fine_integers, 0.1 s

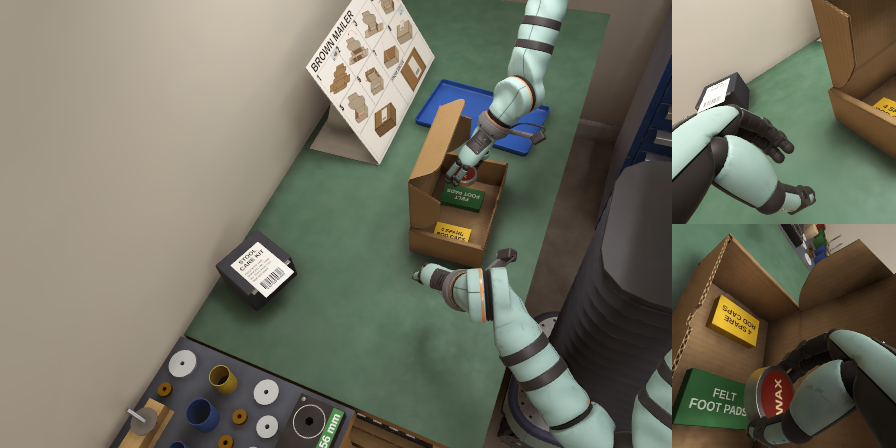R 445 -52 97, 21 -12 -97, 47 88 0, 48, tips 13 7 104, 18 67 105, 3 67 105. L 403 228 122, -4 -35 -94, -100 10 0, 36, tips 12 -15 105, 18 -63 105, 3 -63 105. Base. Camera 273 698 996, 34 -49 -81, -90 -41 -13
44522,-5237,9708,7036,28171,-902,4757,1296,716,10440,1790,6727,10530,308,6740,10535,40256,22789,12190,19192,-21172,3430,3568,1237,-1509,10487,1783,-6333,10538,332,-6341,10524,0,0,0

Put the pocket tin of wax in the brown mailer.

44508,-5370,7151,7033,28165,-906,3274,1301,1817,10366,1761,6036,10455,330,6305,10455,40261,22801,12165,19191,-21179,3428,3547,1243,-1512,10487,1781,-6368,10541,330,-6322,10518,2,-1,1
